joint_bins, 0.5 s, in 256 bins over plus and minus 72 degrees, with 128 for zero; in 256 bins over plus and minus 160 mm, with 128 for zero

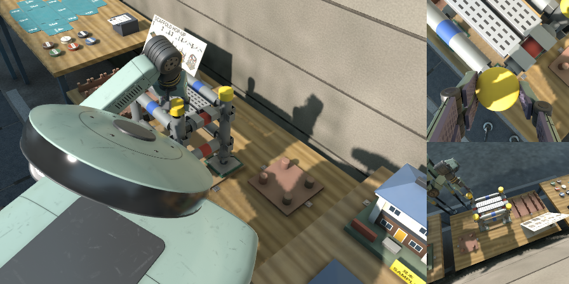R joints -96 106 52 109 77 103 134, 591 273 1099, 35 17 -92, 44 -90 0, 49. Torso joints 601. Base. Camera -76 -272 1770, 61 38 -69, 53 -85 0

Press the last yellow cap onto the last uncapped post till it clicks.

123 130 133 132 126 120 128 85 128 128 128 128
